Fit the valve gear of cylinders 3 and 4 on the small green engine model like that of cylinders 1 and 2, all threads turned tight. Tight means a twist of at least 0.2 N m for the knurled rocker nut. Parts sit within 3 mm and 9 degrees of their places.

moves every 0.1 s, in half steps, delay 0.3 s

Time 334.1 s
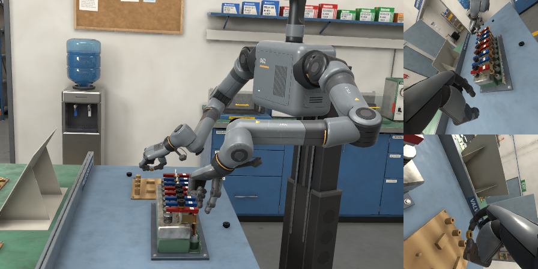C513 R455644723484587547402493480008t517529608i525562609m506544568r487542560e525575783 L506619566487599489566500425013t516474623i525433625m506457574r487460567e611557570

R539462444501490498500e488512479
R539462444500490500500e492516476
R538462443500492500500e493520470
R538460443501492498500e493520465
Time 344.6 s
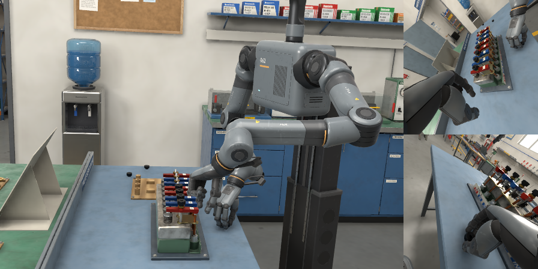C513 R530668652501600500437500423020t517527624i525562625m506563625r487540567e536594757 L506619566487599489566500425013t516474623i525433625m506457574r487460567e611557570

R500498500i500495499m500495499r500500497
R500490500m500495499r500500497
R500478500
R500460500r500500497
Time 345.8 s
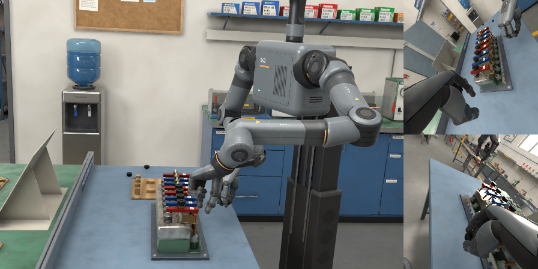C513 R528646652501600500439500421017t517530623i525563625m506564625r487541558e532592761 L506619566487599489566500425013t516474623i525433625m506457574r487460567e611557570

R466474496500462500500
R463474497500462500500
R463474497500464500500
R463476497500464500500
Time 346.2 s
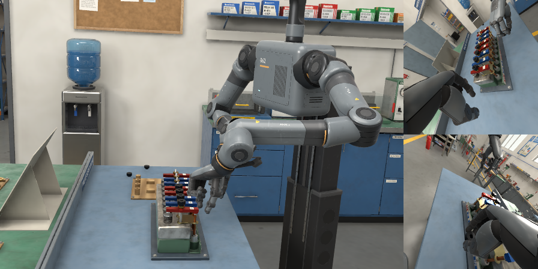C513 R522638651501600500460500408017t517530623i525563625m506564625r487542556e521587763 L506619566487599489566500425013t516474623i525433625m506457574r487460567e611557570

R462478496500464500500
R462476496499464497500
R463476497499464497500
R462476496500462500500
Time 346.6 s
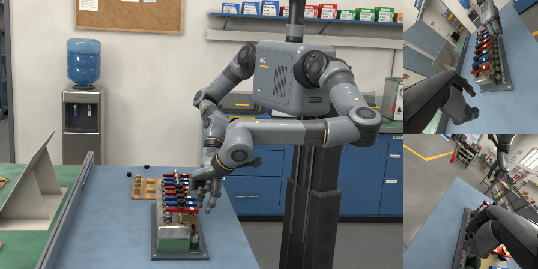C513 R514633651500600500487500401017t517530623i525563625m506564625r487542556e507577764 L506619566487599489566500425013t516474623i525433625m506457574r487460567e611557570

R462478496500462500500
R463478497501464498500
R463476497501464498500
R463476497500464500500
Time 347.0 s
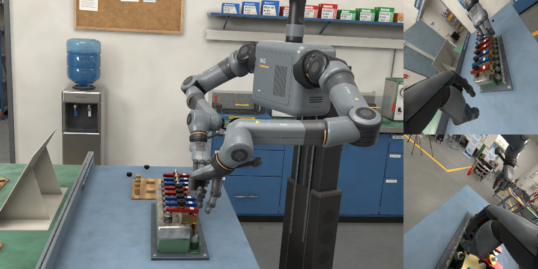C513 R506628650500600500516500401017t517530623i525563625m506564625r487542556e494563762 L506619566487599489566500425013t516474623i525433625m506457574r487460567e611557570

R462476496500464500500
R462478499503464499500
R463476497503462499500
R464476495500462500500
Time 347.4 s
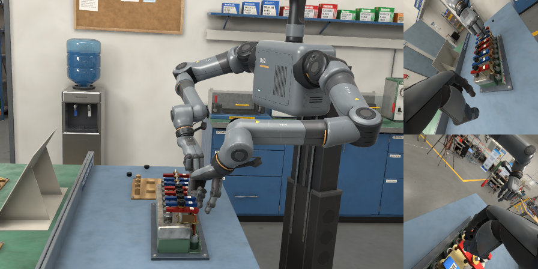C513 R498623650500600500542500409017t517530623i525563625m506564625r487542556e484549756 L506619566487599489566500425013t516474623i525433625m506457574r487460567e611557570

R466478496500464500500
R467486499500466500500
R471498499500470500500
R485518499501482498500
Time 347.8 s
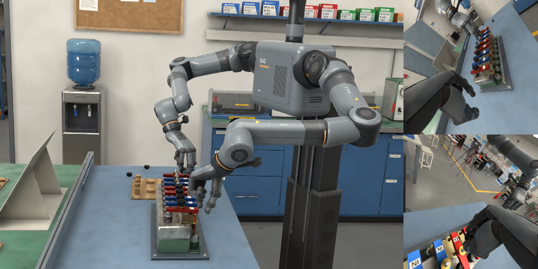C513 R490618649500600500566500425017t517530623i525563625m506564625r487542556e480543750 L506619566487599489566500425013t516474623i525433625m506457574r487460567e611557570

R496534498
R500532500
R499518502e500502496
R502508501499500502500
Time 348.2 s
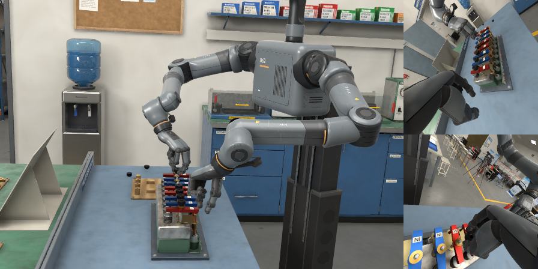C513 R485620649501600501578499438017t517530623i525563625m506564625r487542556e479544744 L506619566487599489566500425013t516474623i525433625m506457574r487460567e611557570

hold
hold
R500500500
hold
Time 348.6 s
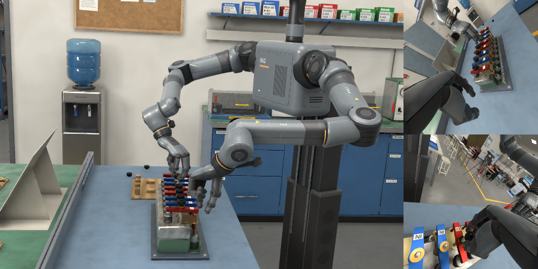C513 R485624649501600501578500438017t517530623i525563625m506564625r487542556e480546743 L506619566487599489566500425013t516474623i525433625m506457574r487460567e611557570

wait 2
Rt502508498i500494498r500501500e496486496
Re488464487
Re485450481
Re487450478
Re488448474
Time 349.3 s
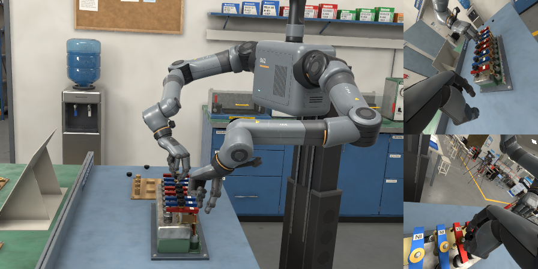C513 R485624649501600501578500438017t517530623i525563625m506564625r486542556e479545743 L506619566487599489566500425013t516474623i525433625m506457574r487460567e611557570

R499500502e492458476
R501504503501500498500
R503508504502500496500
R503512504502500496500
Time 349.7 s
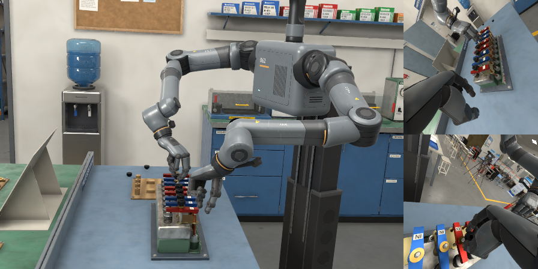C513 R485624649501600501578500438017t517529623i525563625m506563624r486543556e476534738 L506619566487599489566500425013t516474623i525433625m506457574r487460567e611557570

R499510502
R500510500
R500510500
R500508500
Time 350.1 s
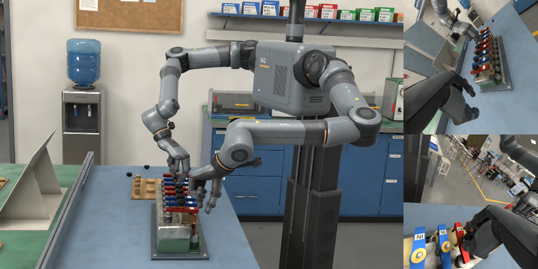C513 R485626649503600502578499438017t517529623i525563625m506563624r486543556e476533736 L506619566487599489566500425013t516474623i525433625m506457574r487460567e611557570

R499506502500510500500
R499504502502542501500
R497502501502570501500t500508499m500495498
R499500502500568500500
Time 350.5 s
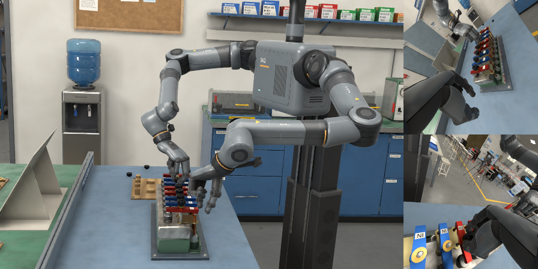C513 R485628649503600502578499438017t517529623i525563625m506563624r486543556e476534736 L506619566487599489566500425013t516474623i525433625m506457574r487460567e611557570

R497500501497546501500e496450503
R496502498498530499500
R492502498500528500500
R500502500500526500500e499470488
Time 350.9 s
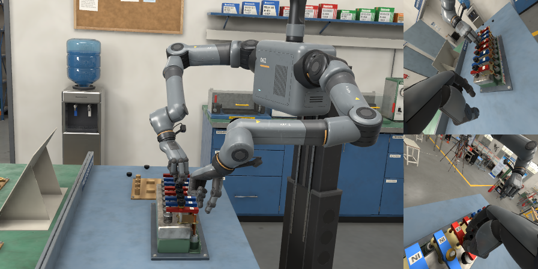C513 R486628649503600502548500412017t516530623i525563625m506563624r486543556e476528740 L506619566487599489566500425013t516474623i525433625m506457574r487460567e611557570

R504500500501522498500
R502502501501522498500
R499502502500526500500
R501500503500528500500t502510497i500496499
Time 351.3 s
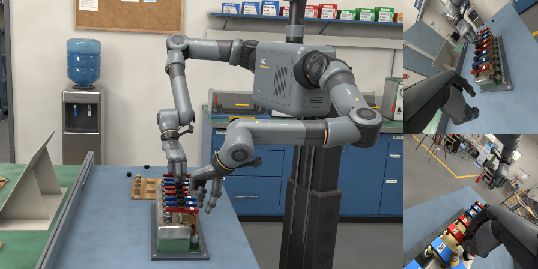C513 R485628649503600500528499404017t517529624i525563625m506563624r486543556e476520738 L506619566487599489566500425013t516474623i525433625m506457574r487460567e611557570

R501502503500544500500
R502502501501566503500
R499502502501582503500
R499502502499596502500e548604520
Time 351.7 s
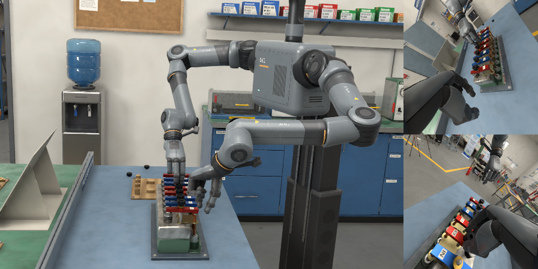C513 R485628649504600500510500400017t516530624i525563624m506563624r486543556e478533749 L506619566488599489566500425013t516474623i525433625m506457574r487460567e611557570

R499502502499606502500
R500502500499612502500e542594465
R498502499499612502500t502508499
R498502499499610502500e541580422
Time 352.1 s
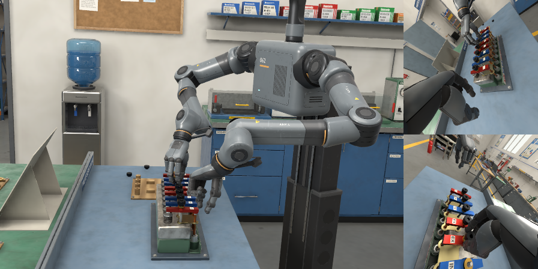C513 R485628649502600499453500412017t516530623i525563625m506564624r486543556e487555758 L506619566487599489566500425013t516474623i525433625m506457574r487460567e611557570

R500502500502610501500
R500502500503612499500
R500502500503602499500e556550407
R502502501504568502500
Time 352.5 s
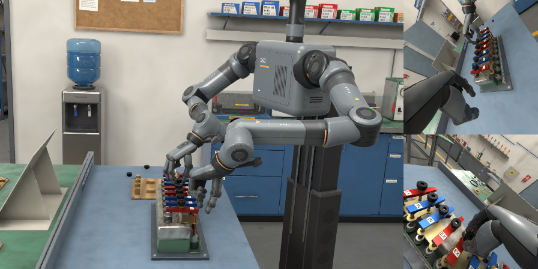C513 R485628648500600496403499474017t517529624i525563625m506563624r486543556e496574747 L506619566487599489566500425013t516474623i525433625m506457574r487460567e611557570

R504500491500536500500e488486458
R504500491499522497500e411416462
R499502502501522498500e405400466
R497502505503524499500e457448474 L500502496
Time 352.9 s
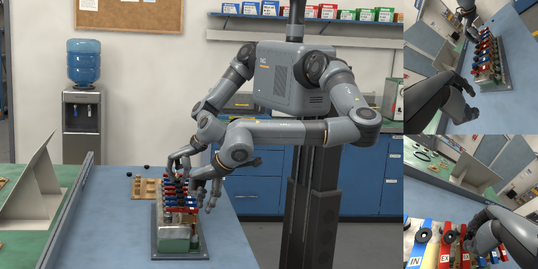C513 R485628648498600498409499542017t517529624i525563625m506563624r486543556e506584729 L506619566487599489566500425013t516474623i525433625m506457574r487460567e611557570

R500500500503522499500e486478479
R502500501503520499500e485474477 L503500499
R501500503501520498500e486472475
R499500502501522498500e489476477
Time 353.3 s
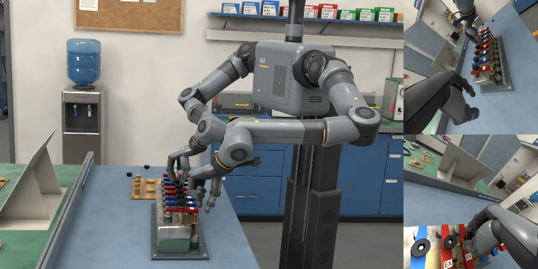C513 R485628648497600497418499557017t517529624i525562624m506563624r486543556e492570723 L506619566488599489566500425013t516474623i525433625m506457574r487460567e611557570

R500500500501522498500e491480478
R500500500503516499500
Rt501509497
hold
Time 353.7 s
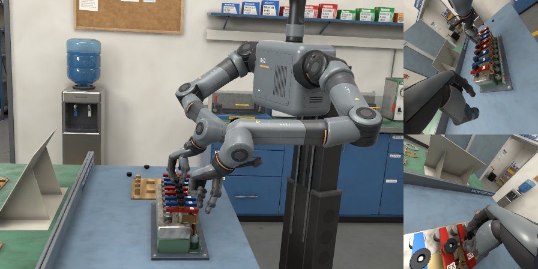C513 R485628648497600498428499569017t517530624i525563625m506563624r486543556e490565719 L506619566487599489566500425013t516474623i525433625m506457574r487460567e611557570

L499498502
Rt500508498i500496499
Rt500504499i500498499m500498499
R502500501500498500500t500500501i500501500m500501500
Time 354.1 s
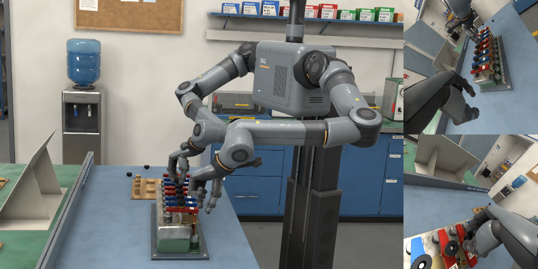C513 R485628648497600500433498574017t517530624i525563625m506563624r486543556e489564717 L506619566487599489566500425013t516474623i525433625m506457574r487460567e611557570

R502500501498496499500t500499500m500501500e495492502
R500500500498494499500t500498500i500502500m500502500
R500500500500470500500i500502500m500502500
R502498501503434499500t500497500i500503500m500503500
